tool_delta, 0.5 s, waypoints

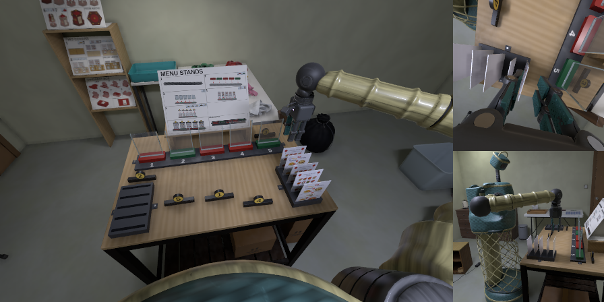R 266 481 598, -1 100 0, -17 0 99, 30. Base. Head -19 44. Camera 672, 0 69 72, 100 0 0

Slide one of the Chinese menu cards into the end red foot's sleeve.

R469492519500499500500 B500500500
